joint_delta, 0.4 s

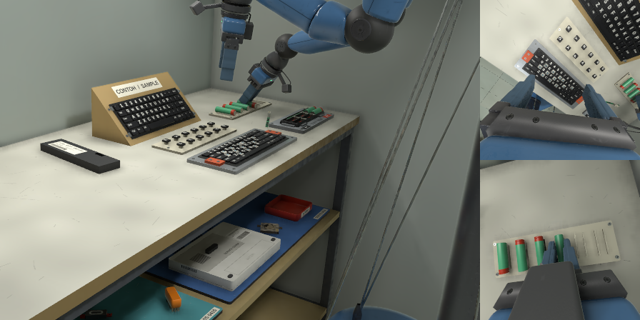R joints 12 15 57 4 -38 -8, 615 -320 30, 56 -7 -83, -12 -99 0, 17. L joints -11 9 103 1 -106 -143, 502 132 205, 12 -4 -99, 43 -90 9, 94. Torso joints 845. Base. Camera -15 1369 443, 33 -89 -32, -93 -37 7

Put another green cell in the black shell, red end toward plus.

R518475575572432358494 L500499501500500500500 B500500500
